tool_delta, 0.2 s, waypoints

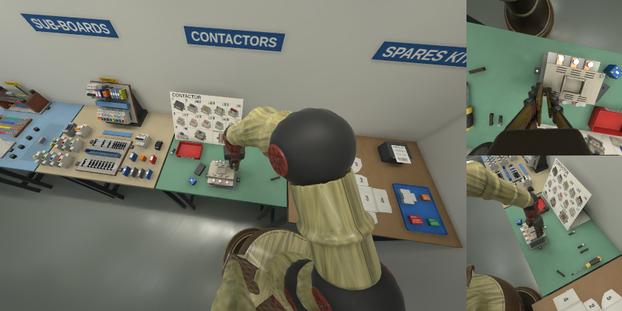R 5 801 368, 0 100 0, -100 0 -9, 8. Camera 933, 0 88 47, 100 0 0

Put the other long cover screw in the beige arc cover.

R500502502500500547499
